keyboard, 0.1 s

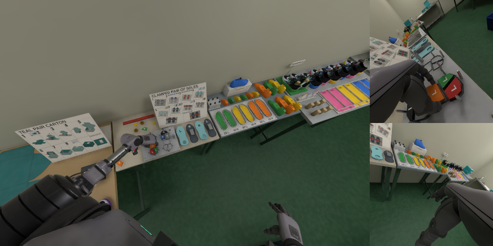R 388 698 -144, 0 100 0, 53 0 85, 96, tips 15 -12 123, 26 105 124, 5 106 125, -16 106 122, -40 102 103. L -241 915 260, 0 100 0, -94 0 -34, 27, tips 14 -15 124, 22 -70 126, 5 -43 68, -11 -41 61, -27 -38 55. Base. Head 32 64. Camera 949, 0 90 44, 100 0 0

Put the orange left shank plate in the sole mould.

L> x15
